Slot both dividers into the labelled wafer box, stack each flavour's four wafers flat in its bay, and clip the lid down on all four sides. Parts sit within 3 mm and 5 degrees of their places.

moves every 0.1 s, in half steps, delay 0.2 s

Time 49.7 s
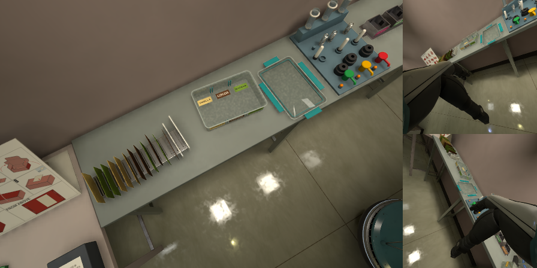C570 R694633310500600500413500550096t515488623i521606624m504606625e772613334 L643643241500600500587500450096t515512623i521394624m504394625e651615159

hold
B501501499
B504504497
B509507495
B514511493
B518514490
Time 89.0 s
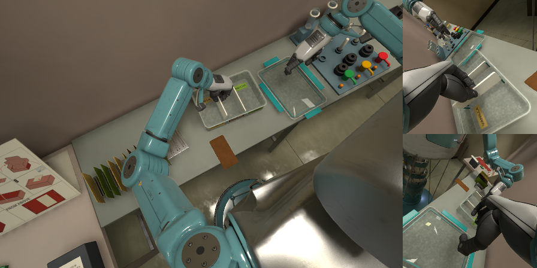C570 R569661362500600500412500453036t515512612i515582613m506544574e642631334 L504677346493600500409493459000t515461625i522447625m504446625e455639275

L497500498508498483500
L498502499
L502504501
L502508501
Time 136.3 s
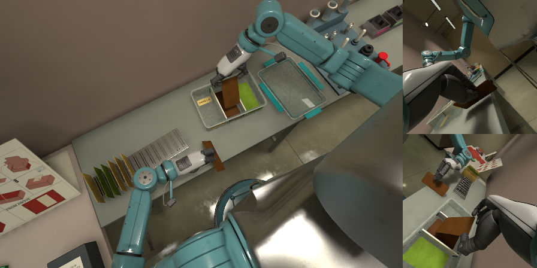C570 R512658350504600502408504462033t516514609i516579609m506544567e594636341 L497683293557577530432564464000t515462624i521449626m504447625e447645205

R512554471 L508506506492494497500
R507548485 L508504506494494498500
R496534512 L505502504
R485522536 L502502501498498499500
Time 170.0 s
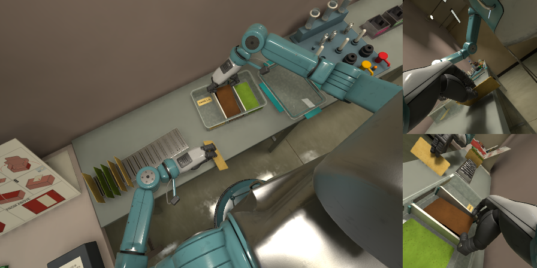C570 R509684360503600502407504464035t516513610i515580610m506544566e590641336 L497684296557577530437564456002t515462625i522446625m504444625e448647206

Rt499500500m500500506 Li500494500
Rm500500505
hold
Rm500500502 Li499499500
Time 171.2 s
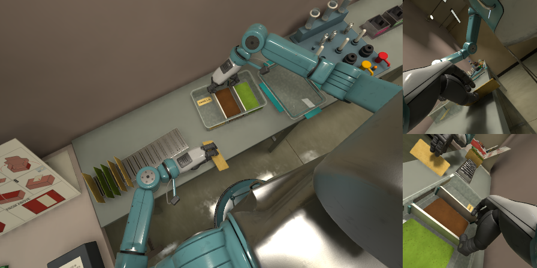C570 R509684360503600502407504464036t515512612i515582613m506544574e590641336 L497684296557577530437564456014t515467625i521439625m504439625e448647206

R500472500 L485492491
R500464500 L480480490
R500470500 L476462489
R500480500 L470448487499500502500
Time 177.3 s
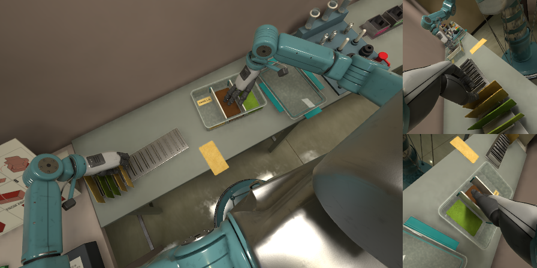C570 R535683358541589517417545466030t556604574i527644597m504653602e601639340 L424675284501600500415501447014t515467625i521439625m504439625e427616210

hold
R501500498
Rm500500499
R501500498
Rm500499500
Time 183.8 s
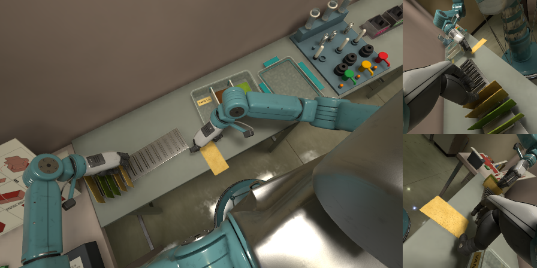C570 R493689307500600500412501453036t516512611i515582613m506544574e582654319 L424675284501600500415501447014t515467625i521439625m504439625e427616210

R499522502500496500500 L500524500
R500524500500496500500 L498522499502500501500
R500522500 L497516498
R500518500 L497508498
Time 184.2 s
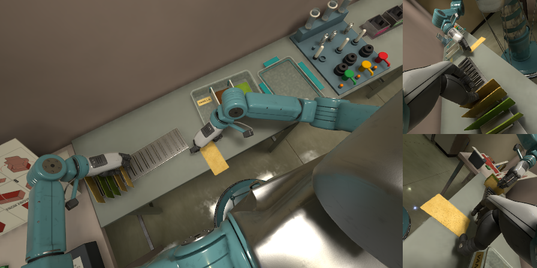C570 R493693307501600500413501451036t516512611i515582613m506544574e582654318 L423679284500600500415500447014t515467625i521439625m504439625e427618211

hold
hold
hold
R502504501
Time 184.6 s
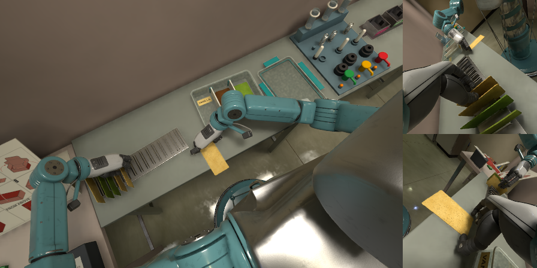C570 R492695307500600500413500451036t516512611i515581612m506544574e582654318 L423680284500600500415500447014t515467625i521439625m504439625e427619211

R502506501
hold
Ri499501501
Rt499500501
hold
Rt500503496i500498496 Lt500496500i500503500m500503500
R502508501t501505495i501496495 Lt500493500i500505500m500505500
R501506498i501495496 Li500505500m500505500
R501502498t500501499i500499500 L500500500t500494500i500506500m500505500
Rt499503500i500496501m500500498 Lt500495500i500506500m500505500
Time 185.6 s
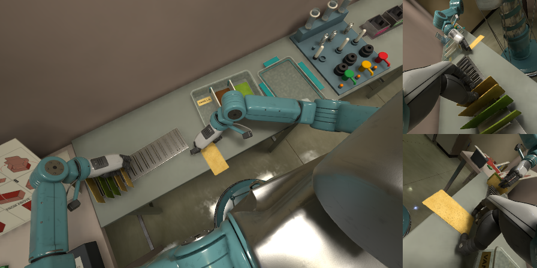C570 R493696307500600500413500451033t516514608i515580609m506544574e583655318 L423680284500600500415500447006t515463625i521442626m504442625e427619211

Rm500500497 Li500506500m500505500
R500500500m500500497 L500500500t500494498i500502499m500500499
R500492503m500500497 L500490500t500493497i500502498
R502478507m500500497 L502480501
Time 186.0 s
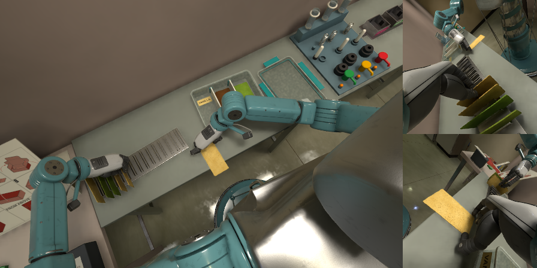C570 R493696307500600500413500451033t516514608i515580610m506544572e583655318 L423680284500600500415500447000t515461626i521446627m504447626e427618211

R500454513 L515468504502500497500m500501499
R501434518i501496499m500500497 L532466505503500492500t501495498
R500420523 L559478508507502485500e499480484
R502414524 L584494512512502479500
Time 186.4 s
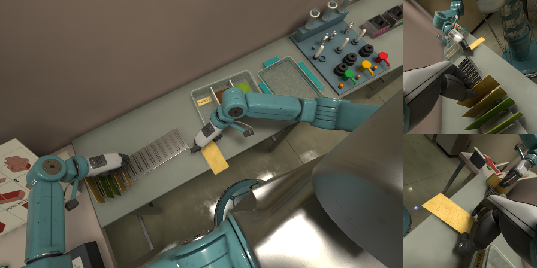C570 R493689309500600501413501451033t515515608i515580610m506544569e582652321 L425675284501600501415502448000t515459624i521445626m504444625e427615209

R502412524m500500498 L596504514514502475500
R502414527 L596504514514502475500
R502418537498502499500 L595504515514504475500
R502428552498504499500 L595506515514504475500
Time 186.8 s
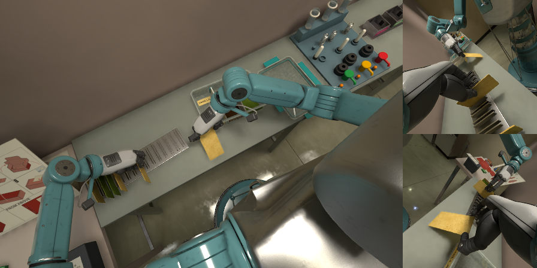C570 R493671314500600501413501451033t515514609i516580610m506544566e579646327 L443674287516598509416518449000t515459624i521445626m504444625e428616206

R504452574501508498500 L595506515514502475500
R505474588502512497500 L596504514514502475500
R505492588501514496500 L597504515514502475500e527548498
R506500578501512496500 L596506514513502477500
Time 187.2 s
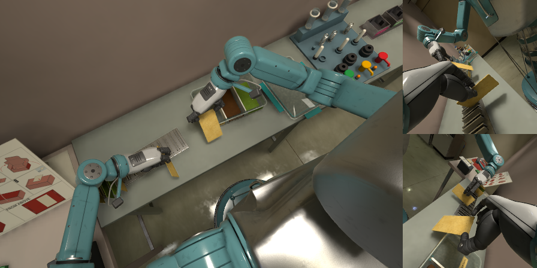C570 R494658327501600501411502454033t515514609i516580610m506544566e578638334 L464675291533593518420538454000t515459624i521445626m504444625e433627205

R503502558501510498500 L595506515513502477500
R503502535503506500500 L593508514514502478500
R502500517 L577518512512502481500
L558530507509502485500t500496499
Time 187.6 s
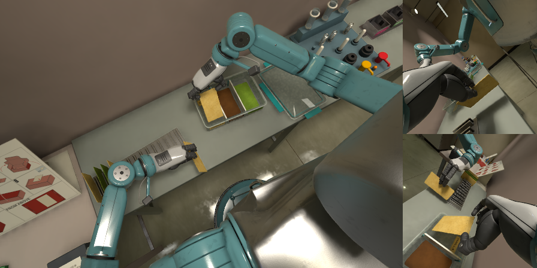C570 R495658341504600501408504462033t515514609i516580610m506544566e578634337 L486676294549583526427555460000t515459624i521445626m504444625e441638206

L532532505
L512528501
L500516500
hold
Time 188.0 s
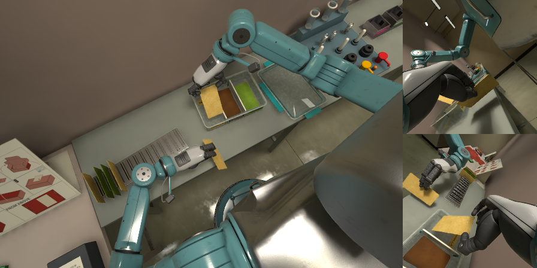C570 R495658343504600502407504462033t515514609i516580610m506544566e579634337 L497681296556577530432564464000t515459624i521445625m504444625e447646207

hold
hold
R501534493498500503500 L500504500
R503564487496500505500 L500508500503498500500
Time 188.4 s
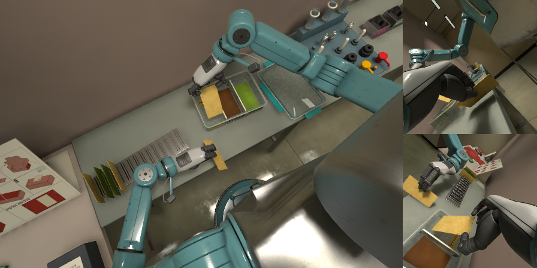C570 R495658343504600502407504462033t515514609i516580610m506544566e579634337 L496682296556577530432564464000t515459624i521445625m504444625e447646207

R505568486 L502512501
R505552491500500503500 L502510501503498500500
R497534508 L500506500
R488520529 L500502500
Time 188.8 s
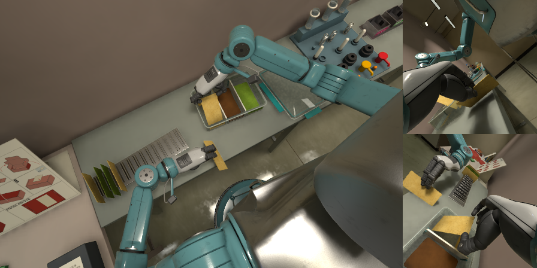C570 R496670340501600500407501462033t515514609i516580610m506544566e582641333 L497684296556577532432564464000t515459624i521445625m504444625e449647206

R481516544
R480520548
R485526539
R490530525
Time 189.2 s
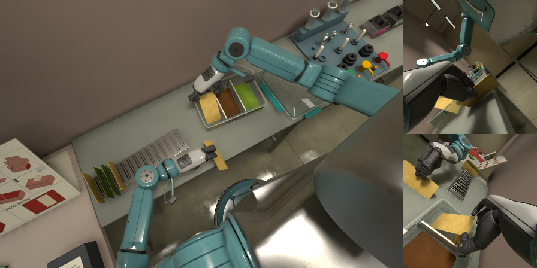C570 R493675348501600500407501462033t515514609i516580610m506544566e578638334 L497685296556576532432564464000t515459624i521445625m504444625e449648206

R495532509
R500528497
R502520494
R502512497
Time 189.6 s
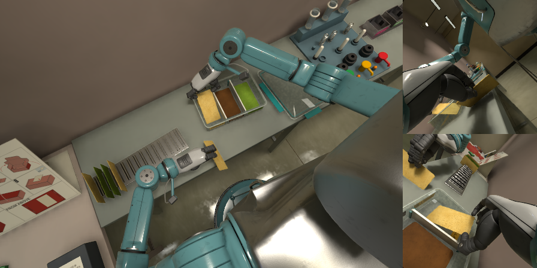C570 R491681351501600500407501462033t515514609i516580610m506544566e576638333 L497685296556576532432564464000t515459624i521445625m504444625e449648206

hold
hold
hold
Rt500502500i500498499 L498500499t501498500i500502500m500501500
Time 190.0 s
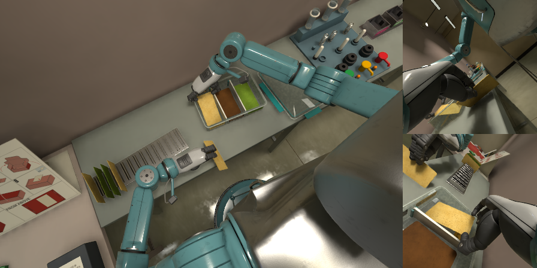C570 R492683351501600500407501462033t515514609i516580610m506544566e576638332 L497685296556576532432564464000t515459624i521445625m504444625e449648206

Rt501500500i500499500 Lt501500500i500501500m500501500
Rt500499501i500501502 L498502499t500501500i500499500m500499500
Rt499498503i500502504 Lt500502500i500498500m500498500
Rt499498503i500502502m500500501 Lt500502500i500497500m500497500
Rm500500504 Lt500503500i500497500m500496500
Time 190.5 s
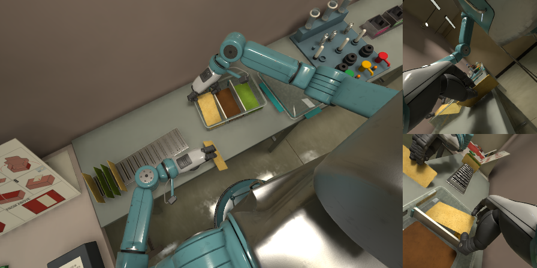C570 R492683351501600500407501462034t516514609i516581611m506544566e576638332 L496685296556576532432564464002t515461625i521444626m504444625e449648206

Lt500506500i500495500m500495500
Lm500497500
R501494498 L496500499i500498500
R501482498 L491500495
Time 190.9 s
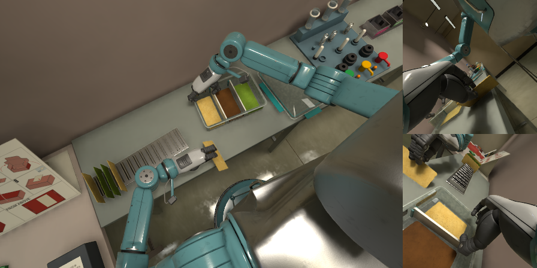C570 R492683351501600500407501462035t515512612i516581612m506544569e576638332 L496685296556576532432564464011t515465625i521440626m504439625e449648206

R499472482m500499502 L486494492
R500470454500498500500m500499503 L482484491
R500480424500494500500m500500504 L479470488
R502492406500492500500 L477456487e474466485
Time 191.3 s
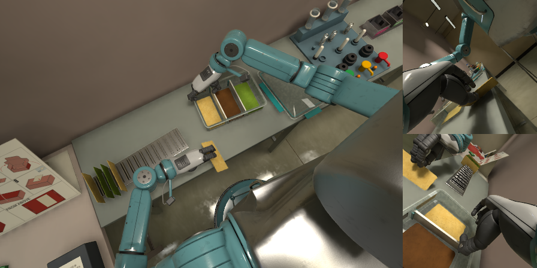C570 R492679348501600500407501462035t515512612i516582612m506543570e578639332 L494684295556576532432564464014t515467625i521439626m504439625e448646205

R503500396498494499500 L464452485498500503500e463452482
R504504394498494499500m500500501 L441452482495498509500
R501506394499492502500 L421464484491498515500
R501512397499492502500 L410482486487498520500
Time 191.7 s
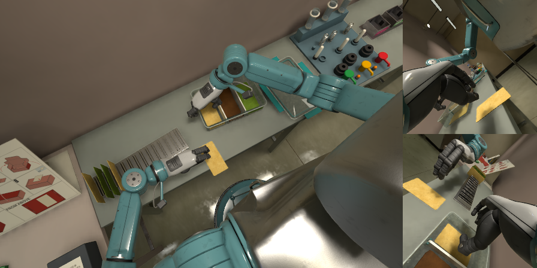C570 R492677328501600500409501458036t515512612i516582612m506544574e580646327 L487675292554578532431563463014t515467625i521439626m504439625e441636201

R503530418498494499500 L404496486484498523500
R501552450 L403500485483498525500
R500554477 L403500488485498526500e468442508
R501542493 L403500488486498525500e471444511
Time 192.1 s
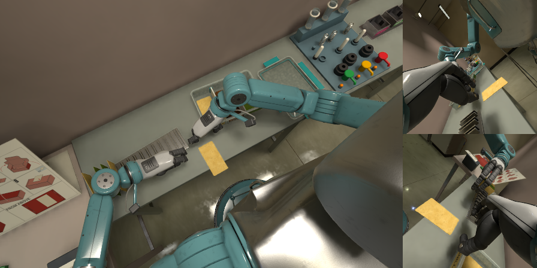C570 R493682309501600500411501454036t515512612i516582612m506543574e581652320 L467672288541588524423548457014t515467625i521439626m504439625e434624201

R500526500 L403498488484498523500
L403500488483498525500
L404500486485498526500
L404500486485496526500
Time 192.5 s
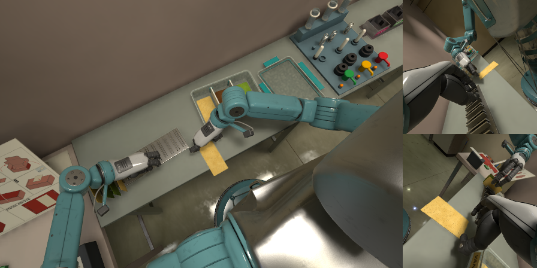C570 R493689307501600500411501454036t515512612i516582612m506543574e582654318 L446672285524596515417528451014t515467625i521439626m504439625e428614204

L409502487484496523500
L417502489487498520500
L441506492491500515500
L468514495494500511500
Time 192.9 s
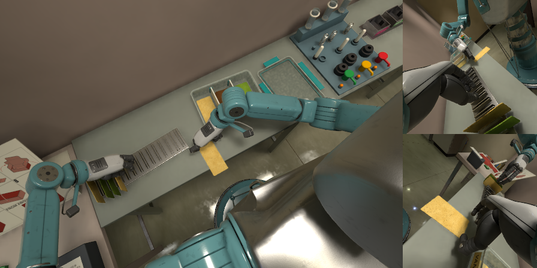C570 R493689307501600500411501454036t515512612i516582612m506543574e582654318 L425672282507600504415508447014t515467625i521439626m504439625e426612208

L488516499
hold
hold
L500500500
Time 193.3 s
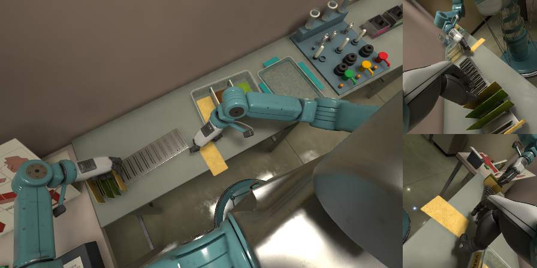C570 R493689307501600500411501454036t515512612i516582612m506543574e582654318 L418675281501600501415501447014t515467625i521439626m504439625e426614209

hold
R500504500 L500506500
R500512500502498501500 L500516500
R498520499 L499524502
R497526500500498500500 L499526502
